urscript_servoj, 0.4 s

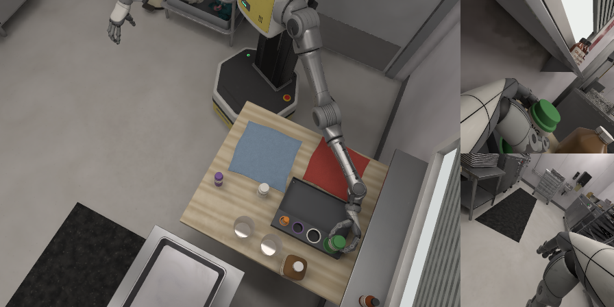R joints 28 68 -30 123 52 -67 37, 604 -339 211, 0 0 -100, 96 27 0, 104, tips 9 -10 133, 25 112 135, 6 113 135, -11 113 131. L joints 13 51 67 35 78 -35 3, 428 983 111, 96 2 -28, 1 -100 -1, 50, tips 13 -16 134, 25 -82 135, 7 -83 135, -11 -83 131. Torso joints 567. Base. Camera 942 833 1578, -25 -27 -93, -80 60 4
servoj([0.4824, 1.1873, -0.5157, 2.1436, 0.9135, -1.1757, 0.6487]) # right
rq_move(0) # right
set_thumb([0.009, -0.010, 0.133]) # right
set_index([0.025, 0.112, 0.135]) # right
set_middle([0.006, 0.113, 0.135]) # right
set_ring([-0.011, 0.113, 0.131]) # right
servoj([0.2191, 0.8971, 1.1710, 0.6041, 1.3620, -0.6033, 0.0533]) # left
rq_move(131) # left
set_thumb([0.013, -0.016, 0.134]) # left
set_index([0.025, -0.082, 0.135]) # left
set_middle([0.007, -0.083, 0.135]) # left
set_ring([-0.011, -0.083, 0.131]) # left
set_torso([0.567])
set_base([0.000, 0.000, 0.0000])

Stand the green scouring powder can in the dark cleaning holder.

set_middle([0.007, 0.113, 0.135]) # right
servoj([0.2574, 1.0049, 1.1796, 0.3337, 1.5682, -0.6135, -0.2267]) # left
rq_move(168) # left
set_thumb([0.013, -0.046, 0.127]) # left
set_index([0.024, -0.066, 0.132]) # left
set_middle([0.006, -0.073, 0.133]) # left
set_ring([-0.011, -0.078, 0.131]) # left
set_base([0.000, 0.000, -0.0005])
